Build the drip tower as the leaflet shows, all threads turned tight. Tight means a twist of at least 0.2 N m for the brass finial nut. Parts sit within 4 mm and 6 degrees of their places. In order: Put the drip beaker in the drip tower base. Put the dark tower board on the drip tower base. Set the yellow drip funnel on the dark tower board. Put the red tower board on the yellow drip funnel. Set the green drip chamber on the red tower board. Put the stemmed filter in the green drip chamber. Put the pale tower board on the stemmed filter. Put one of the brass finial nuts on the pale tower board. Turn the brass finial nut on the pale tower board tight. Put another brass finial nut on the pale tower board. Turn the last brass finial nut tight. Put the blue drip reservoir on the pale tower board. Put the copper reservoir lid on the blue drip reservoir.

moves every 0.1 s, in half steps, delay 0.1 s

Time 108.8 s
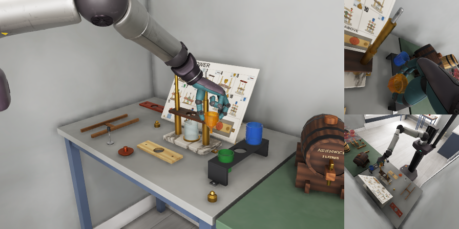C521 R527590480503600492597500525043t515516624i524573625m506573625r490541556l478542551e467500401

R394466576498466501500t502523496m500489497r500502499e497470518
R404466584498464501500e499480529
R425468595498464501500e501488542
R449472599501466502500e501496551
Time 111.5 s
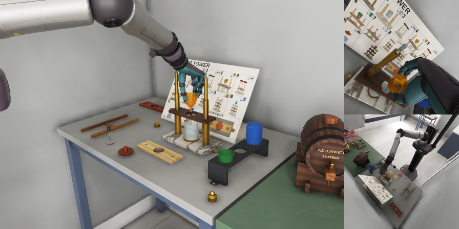C521 R515587518506600493571500570043t515515624i524573625m506573625r490543555l478542551e467502421

R499556498
R499550498
R499536498
R499524498
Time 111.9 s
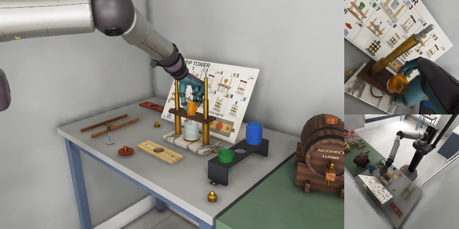C521 R515596518506600492571501570043t515515624i524573625m506573625r490543555l478542551e467507424

R499510498
hold
hold
Rt502518497i498491498m500492498
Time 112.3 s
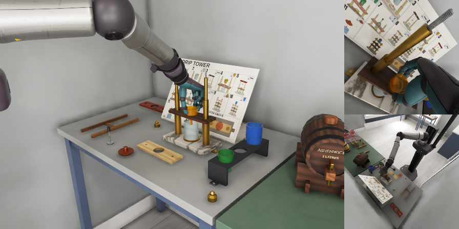C521 R515599518506600493571501571043t515515624i524573625m506573625r490543555l478542551e467509424

R499498498t501506499i499497499m500497499
R499496498t500499500i500501500m500501500
R499494498t500497500i501503500m500503500
R499482498t500496500i501505500m500505500
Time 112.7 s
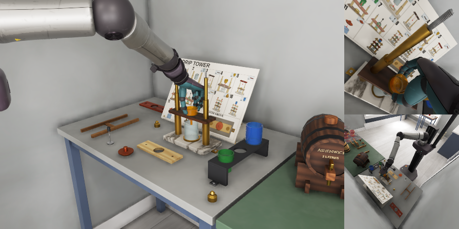C521 R515599518506600493571501571046t515513624i524575625m506574625r490543555l478542551e467509424

R496470498t500485500i500518500m500518500r500498504l500498504e502492492
R492456495t500483500i499521500m500522500r500499503l500499503
R482452490t500487500m500517500r500498506l501498506
R459454481501504502500t500495500r500499503l501499503
